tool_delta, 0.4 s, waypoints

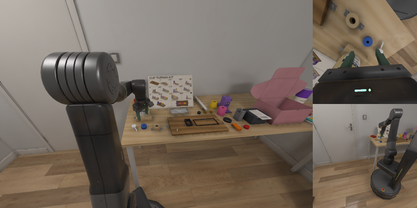R -91 434 570, 0 99 13, -62 10 -78, 64. Head -34 31. Camera 1318, 0 51 86, 100 0 0

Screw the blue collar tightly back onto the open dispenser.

R507509546487508476500
